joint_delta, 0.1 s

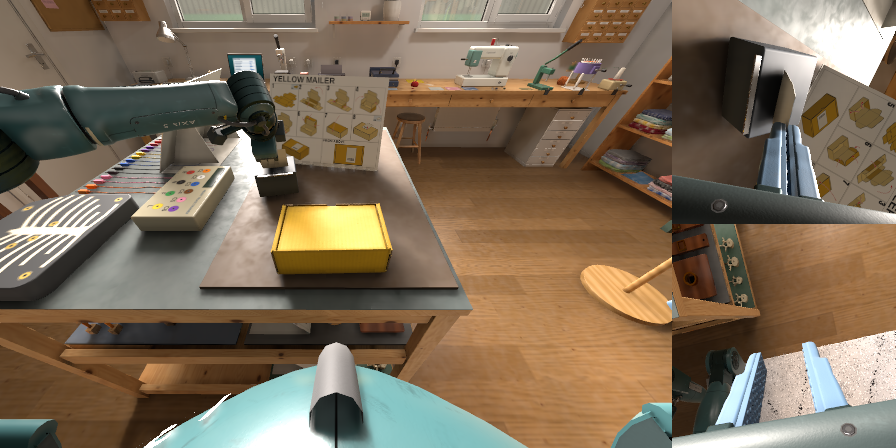R joints 123 116 -86 135 -82 109 21, 244 -438 158, 28 0 -96, -1 -100 0, 33. L joints 106 30 -102 85 -118 71 163, 657 168 170, 69 15 -71, 69 14 71, 0. Torso joints 254. Base. Head 0 42. Camera 113 0 409, 74 0 -67, 0 -100 0

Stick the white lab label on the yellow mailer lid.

L527511516532519536502499 B500500500
